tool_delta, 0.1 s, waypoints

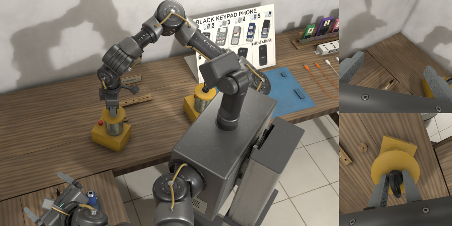R -135 1214 1005, 0 100 0, 11 0 -99, 26. L -262 992 528, -67 40 63, 60 -21 77, 110. Base. Camera 1405, 5 77 64, 100 -7 0

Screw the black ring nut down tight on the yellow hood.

R499499502500500504494 L500500500 B501500500
